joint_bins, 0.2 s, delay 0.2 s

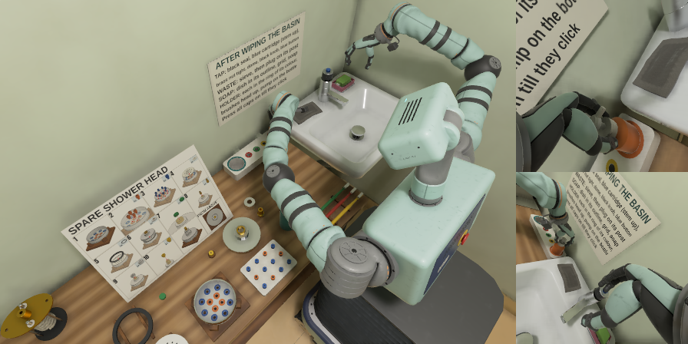R joints 78 100 -38 99 130 -88 31, 521 -382 313, 0 0 -100, 94 34 0, 52, tips 12 7 105, 17 71 106, 3 71 105. L joints 96 8 -55 48 69 -78 62, 665 -118 112, 1 -1 -100, -94 34 -2, 31, tips 11 -16 104, 20 -59 105, 5 -59 105. Torso joints 166. Base. Camera 50 517 968, 46 -39 -80, -69 -73 -4

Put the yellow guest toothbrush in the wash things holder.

128 128 128 128 128 128 128 164 128 128 128 128 128 128 128 128 128 129 128 128 127 128 128 128 117 128 124 128 128 130 128 127 132 128 128 128 128 128
